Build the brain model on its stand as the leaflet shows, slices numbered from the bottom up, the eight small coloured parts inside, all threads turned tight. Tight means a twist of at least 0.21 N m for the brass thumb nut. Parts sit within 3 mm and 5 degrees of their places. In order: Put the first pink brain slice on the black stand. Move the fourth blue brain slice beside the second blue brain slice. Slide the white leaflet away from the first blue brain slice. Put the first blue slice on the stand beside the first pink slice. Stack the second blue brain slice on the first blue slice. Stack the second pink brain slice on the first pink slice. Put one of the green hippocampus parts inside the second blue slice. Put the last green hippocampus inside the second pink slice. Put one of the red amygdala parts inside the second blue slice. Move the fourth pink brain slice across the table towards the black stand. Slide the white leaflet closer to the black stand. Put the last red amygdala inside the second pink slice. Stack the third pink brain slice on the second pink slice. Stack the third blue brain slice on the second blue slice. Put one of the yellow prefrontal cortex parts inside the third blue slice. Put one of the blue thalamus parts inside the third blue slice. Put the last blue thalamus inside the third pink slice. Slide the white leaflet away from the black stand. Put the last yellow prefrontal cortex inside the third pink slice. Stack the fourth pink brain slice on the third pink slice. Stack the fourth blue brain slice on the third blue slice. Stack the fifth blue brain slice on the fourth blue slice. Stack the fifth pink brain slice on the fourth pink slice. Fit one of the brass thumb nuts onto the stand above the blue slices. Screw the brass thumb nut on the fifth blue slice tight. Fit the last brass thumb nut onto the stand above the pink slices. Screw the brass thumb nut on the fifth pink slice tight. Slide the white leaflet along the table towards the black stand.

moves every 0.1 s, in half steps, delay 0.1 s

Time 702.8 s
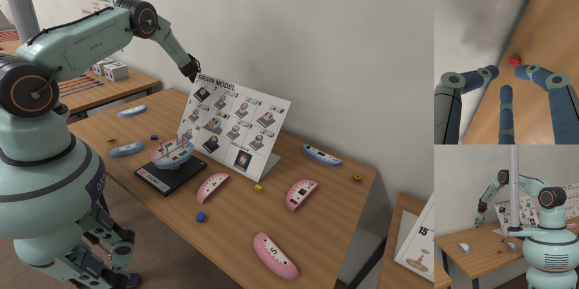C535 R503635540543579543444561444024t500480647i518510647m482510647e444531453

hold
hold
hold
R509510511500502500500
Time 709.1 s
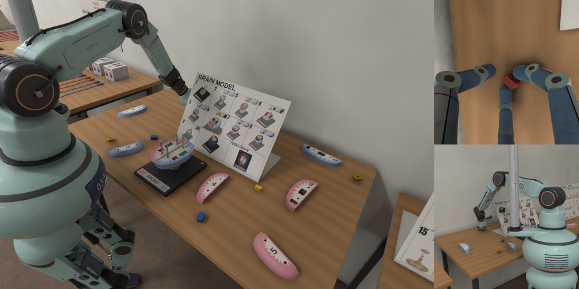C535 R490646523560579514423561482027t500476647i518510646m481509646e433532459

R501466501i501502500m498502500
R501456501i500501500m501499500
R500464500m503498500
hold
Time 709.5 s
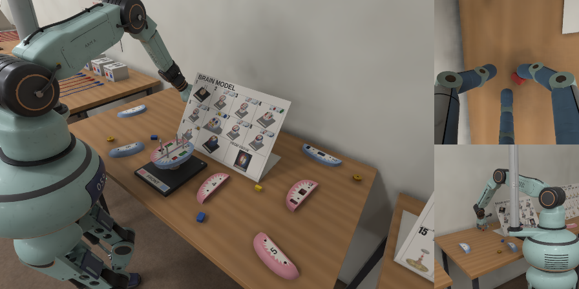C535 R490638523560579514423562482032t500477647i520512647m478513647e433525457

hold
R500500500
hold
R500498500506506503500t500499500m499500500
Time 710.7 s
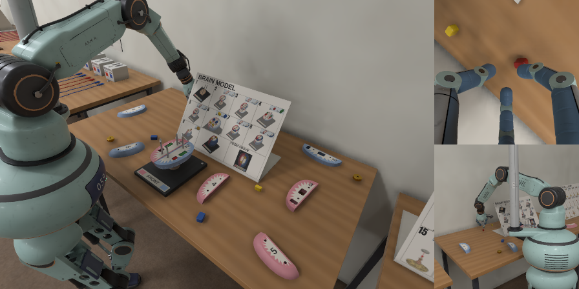C535 R490636523543590510425530559032t500476647i520512647m479512647e436524455

R500498500527582530500
R500496500523582528500
R501496501521582527500
R503498500519584527500
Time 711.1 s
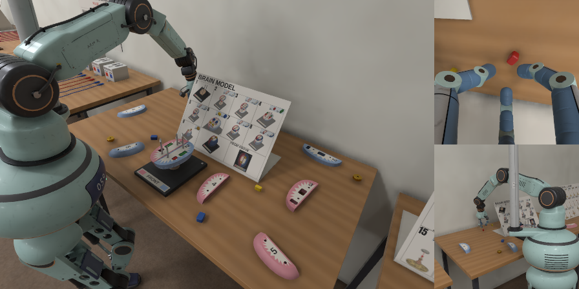C535 R489635523526596505480500598032t500476647i520512647m479512647e440528454

R501498499514586526500
R500496500511586523500
R503498500507584522500
R503498500505580521500
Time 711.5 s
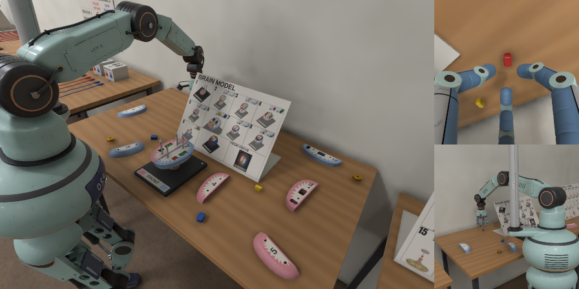C535 R489635523511599502544494590032t500476647i520512647m479512647e444534454

R500498500502568518500
R500498500501554514500
R501500499499540510500
R501500499499524507500
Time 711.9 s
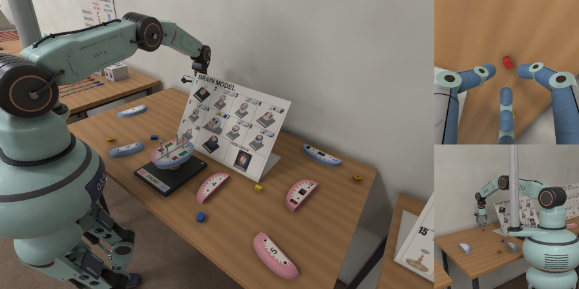C535 R489634523501600500575499566032t500476647i520512647m479512647e446539454

R500498500500510503500
hold
hold
hold
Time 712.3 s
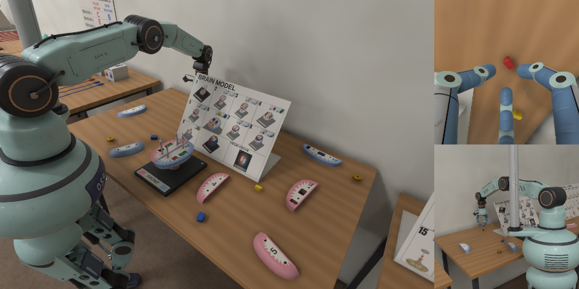C535 R489634523499600500580501560032t500476647i520512647m479512647e446541454

R500512503500520500500
R500526503500540500500
R500534503500544500500
R500536503500542500500
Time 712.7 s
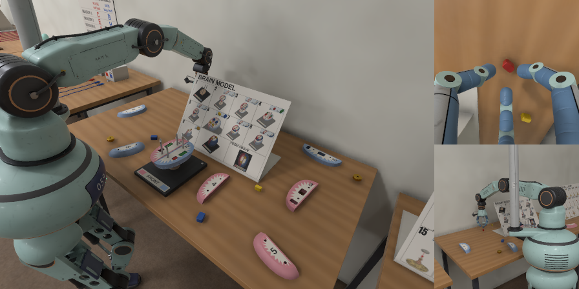C535 R489638523499600500590501544032t500476647i520512647m479512647e446544454

R501536501500526500500
R500536500
R500524500
hold
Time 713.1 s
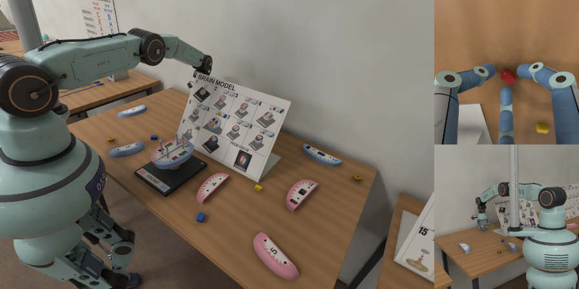C535 R489645523499600499596501529032t500476647i520512647m479512647e446551455

hold
hold
Rt500506500i496497500m505498500
hold
Ri496497500
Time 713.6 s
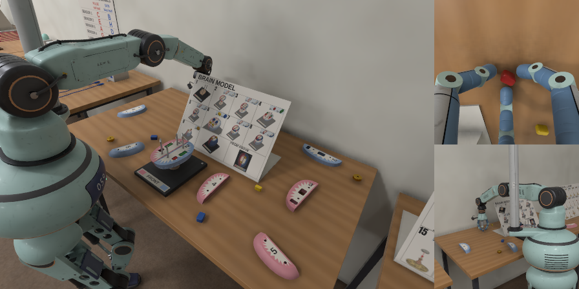C535 R489646523499600500596501529027t500478647i519511647m481511647e446552455

Rt500506500i496497500m505497500
Rt500505500i496498500m504497500
Rt500505500i495498500m504497500
Rt500506500i495498500m505497500
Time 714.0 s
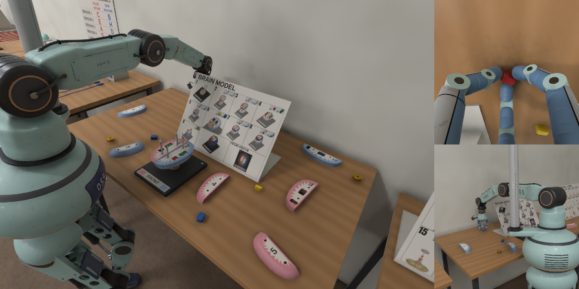C535 R489646523499600500596501529015t500485647i514508647m486508647e446552455

Rt500504500i499500500m503499500
Rt500503498i496497497m505498497
Rt500505496i491494494m509495494
R500488500i490494494m509495494
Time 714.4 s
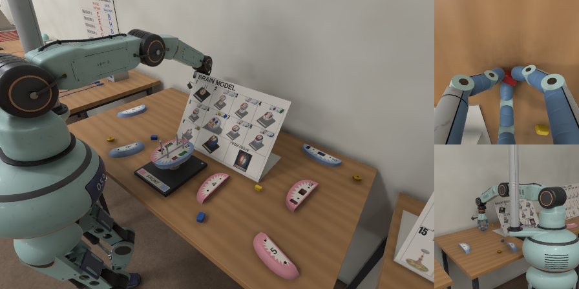C535 R489646523499600500596501529011t500488646i513507646m488507646e446552455

R500466500i491496496m508496496
R486442495
R459426482500496500500
R434422465500488500500
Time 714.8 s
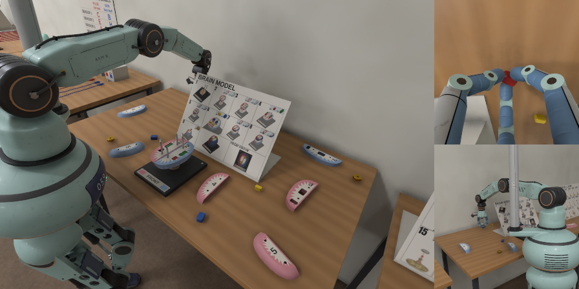C535 R487637522499600500596501530010t500488646i513507646m488506646e446544454

R416428444499482499500
R410436427497478500500
R410438417499476501500
R419444411499474501500
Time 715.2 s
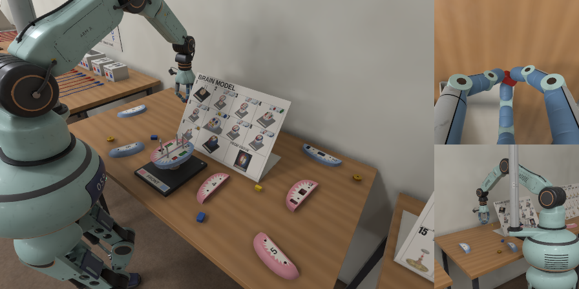C535 R467620507500600500589500545010t500488646i513507646m488506646e436505444

R422446404497474503500
R428448401497474503500
R432450396499472501500
R435454396497474500500
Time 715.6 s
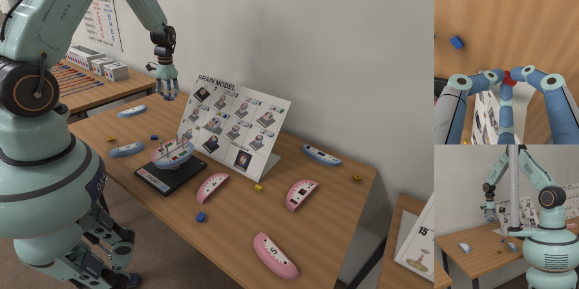C535 R453610488500600501580500559010t500488646i513507646m488506646e429489433

R436456394496474502500
R441464401497476503500
R448474414499480501500i491497496m509498496
R458488433499486501500
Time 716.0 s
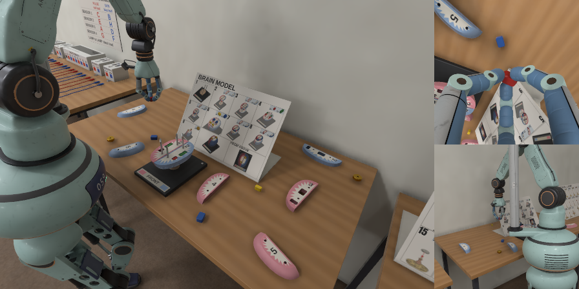C535 R439602466500600500568500573010t500488646i513507646m488506646e420474416

R471504455496492502500
R482512476496496502500
R492508491499498501500
hold
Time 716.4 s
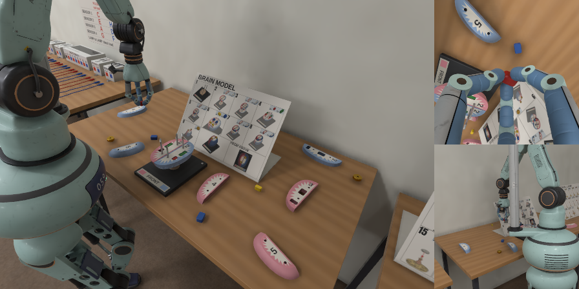C535 R434602458500600499564501577010t500488646i513507646m488507646e416470409

hold
hold
B501499500
B502495500
B505488500
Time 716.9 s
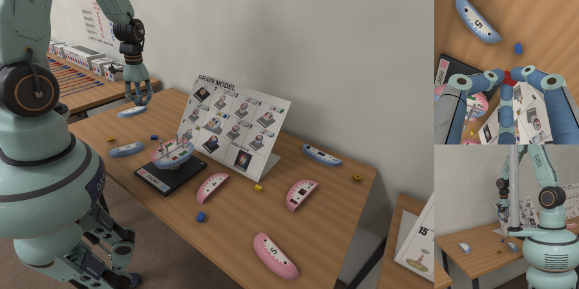C535 R434602458499600499564501577010t500488646i513507646m488507646e416470409

B508482500
B510477500
B511473500
B513469500
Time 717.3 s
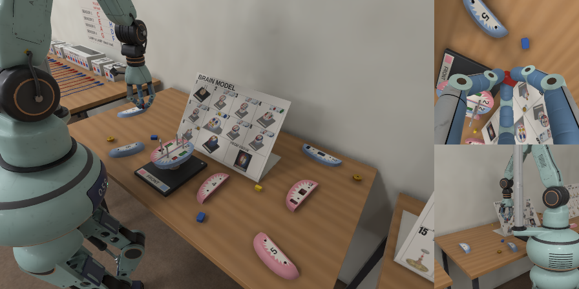C535 R438602450499600499564501577010t500488646i513507646m488507646e422470400

Rt500503499i490497495 B515466500
B515465500
B515465500
B515466500
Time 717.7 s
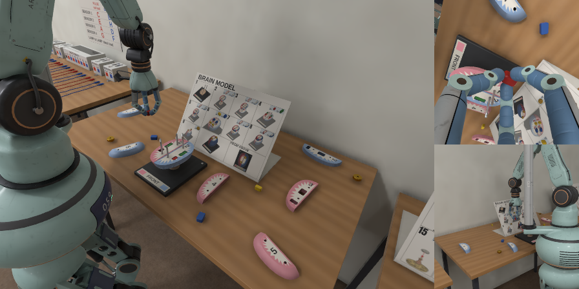C535 R447602436499600499564501577010t500488646i512507646m488507646e430470385

B514467500
B513470500
B511474500
B510478500
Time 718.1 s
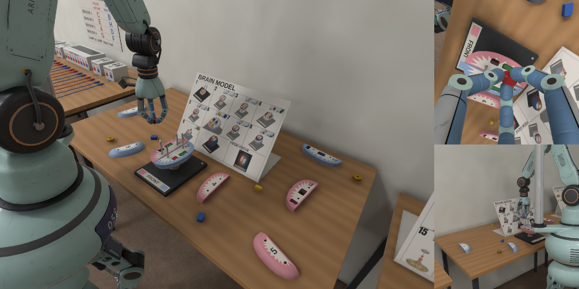C535 R454602424499600499564501577010t500488646i512507646m488507646e436470376

B507483500
B505489500
hold
hold
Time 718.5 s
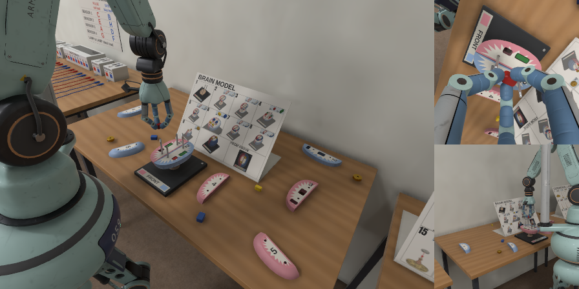C535 R458602417499600499564501577010t500488646i512507646m488507646e441470368

hold
hold
hold
hold
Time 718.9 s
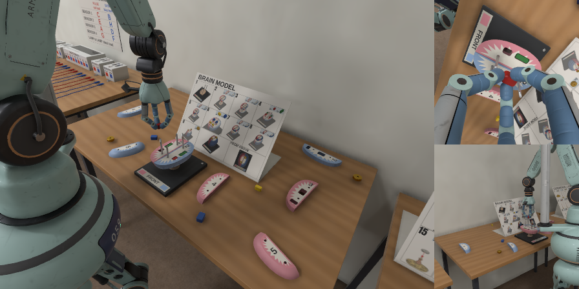C535 R458602417499600499564501577010t500488646i512507646m488507646e441470369

hold
R494516500500498500500
R492534500501496499500
R494548500
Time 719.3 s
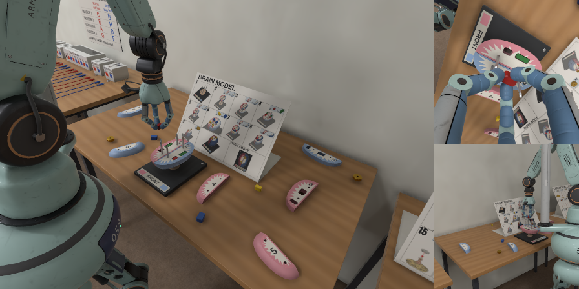C535 R458603417499600499563501577010t500488646i512507646m488507646e441470369

R497556500
R500560500
R500560500
R500552500
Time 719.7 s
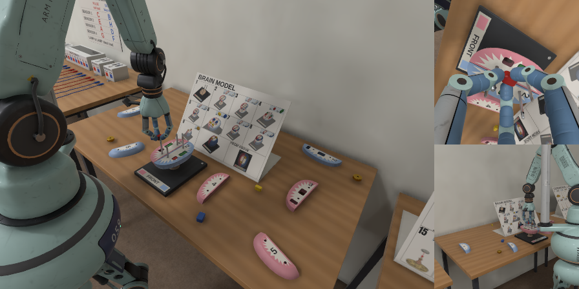C535 R457615417500600499563501578010t500488646i512507646m488507646e445475378

R500540500
R500526500
R500514500
R500508500
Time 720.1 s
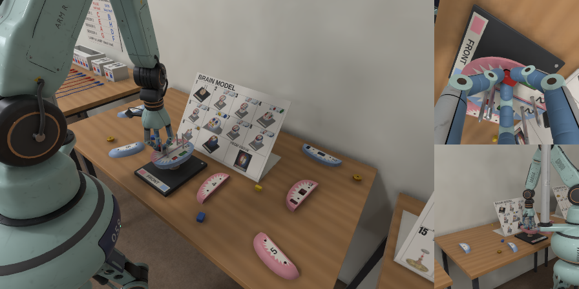C535 R457624417500600500563500578010t500488646i512507646m488507646e449481386

R500506500
R500504500
hold
hold
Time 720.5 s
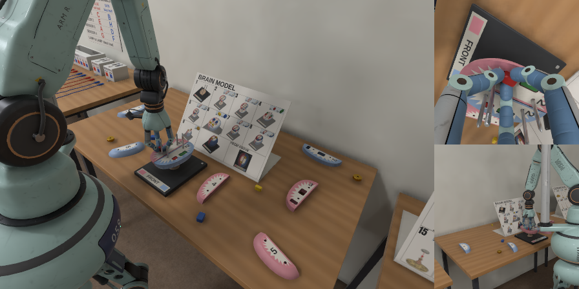C535 R457625417500600500563500578010t500488646i512507646m488507646e449482386

hold
Rt500501499i495499498m505499498
Rt500499500i499500500m501500500
Rt500498500i502501500m498501500
R500496500t500496500i503502500m497502500
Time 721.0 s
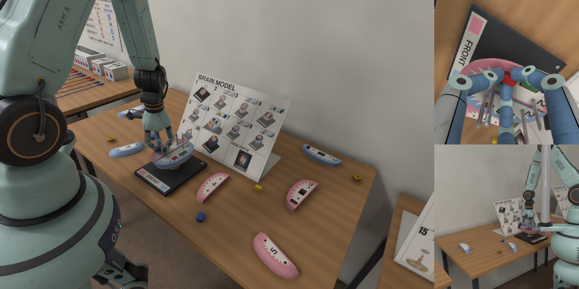C535 R457626417500600500563500578011t500488646i513507646m487507646e449482386

R500480500m497502500
R499460499
R499438499t500498500
R500424500t500498500
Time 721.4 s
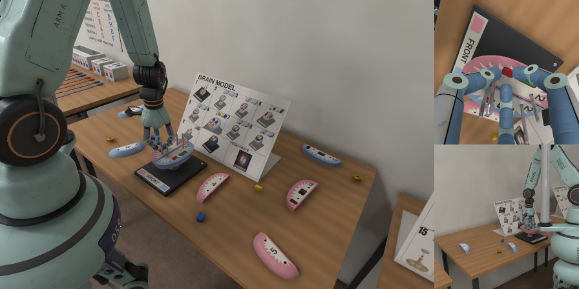C535 R457619417500600500563500578019t500484646i515509646m484508647e446477380

R500424500
R500438500
R500466500m500501500
R501488501
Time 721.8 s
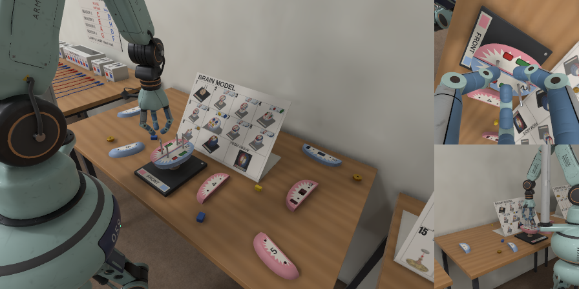C535 R457606417500600500563500578020t500482646i516509646m484509647e441471371

hold
hold
R503502503t500504501i496498500m504498500
R506500505
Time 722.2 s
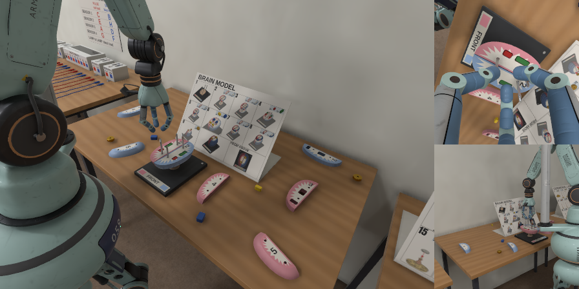C535 R457604417500600500562500578020t500482646i516509646m484509647e441470370

R501500501t500499500i500499500m501499500
R496500496t500504498i495497498m506496497
Rt500501500i499499500m501499500
R497500497
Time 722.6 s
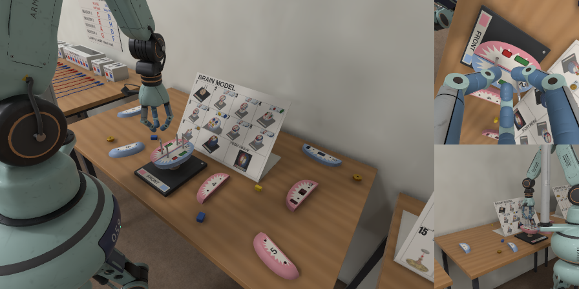C535 R457604417500600500563500578014t500484646i513507646m487507646e441470370

Rt500500501
hold
R500504500
R501522501
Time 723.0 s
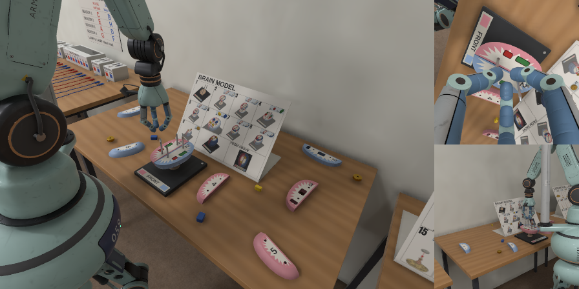C535 R457604417500600500563500578011t500486647i512507646m488507647e441470370

R503544503
R504562504
R504566504
R503556503
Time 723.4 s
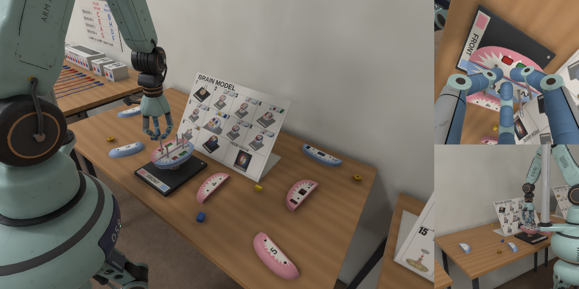C535 R458615418500600499563501578011t500486647i512507646m488507647e444474377

R501538501
R500520500
hold
R500500500
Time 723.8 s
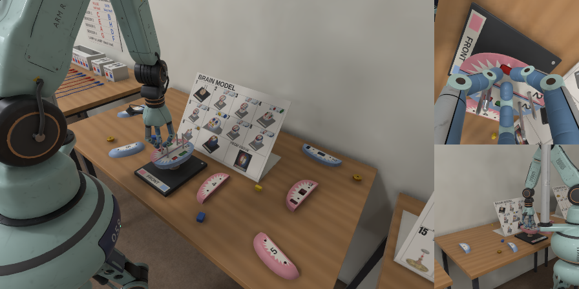C535 R458622418500600500563500578011t500486647i512507646m488507647e448480384

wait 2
R500504500
R500508500
R500510500
R500510500
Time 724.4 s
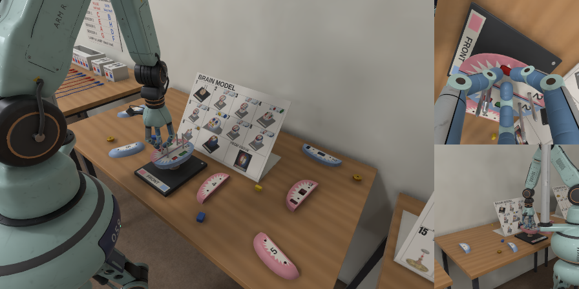C535 R458623418500600500563500578011t500486647i512507646m488507647e448480384

R500508500
R500508500
R500510500
R500510500
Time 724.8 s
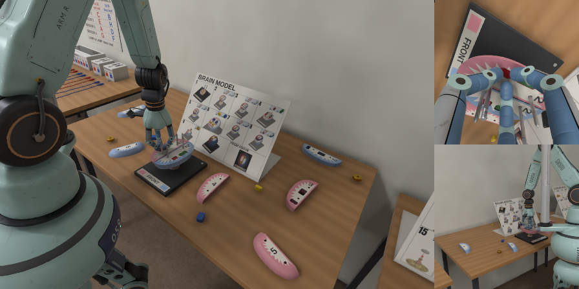C535 R458625418500600500563500578011t500486647i512507646m488507647e449482386

R500506500
R500500500
hold
hold
hold
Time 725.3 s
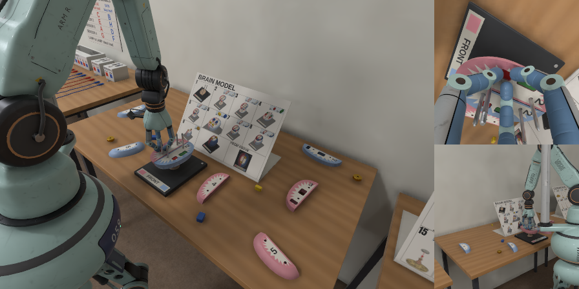C535 R458625418500600500563500578011t500486647i512507646m488507647e449482387

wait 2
Rt500495500i504502500m496502500
R500496500t500481499i514508500m486508500
R500480500t500475499i518510500m482510500
R500460500t500483500i515509500
R500438500t500494500
